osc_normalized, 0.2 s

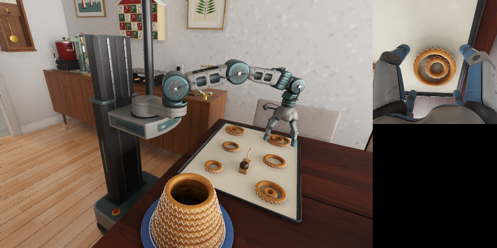R 657 332 42, 0 0 -100, 63 78 0, 153, tips 0 -86 158, 86 0 158, 0 86 158, -87 0 158. Base. Camera 684 -660 478, -46 78 -41, 85 52 4

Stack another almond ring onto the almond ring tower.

[-0.008, -0.003, -0.077, 0.000, 0.000, 0.000, -0.66, 0.000, 0.075, 0.000, -0.068, 0.000, -0.001, 0.000, -0.074, -0.001, 0.068, 0.000, 0.000, 0.000, 0.000, 0.000]
